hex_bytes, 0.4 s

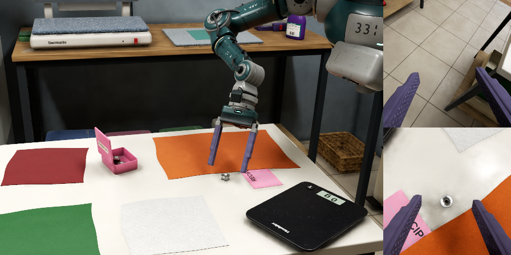R 99 542 1028, -23 84 -49, -91 0 42, 72. L 602 480 730, -65 63 -43, -71 -30 63, 80. Camera 578, 1 40 92, 100 -2 0

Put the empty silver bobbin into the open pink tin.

7C78068BA80C7FD7F1C45800800800800800800000
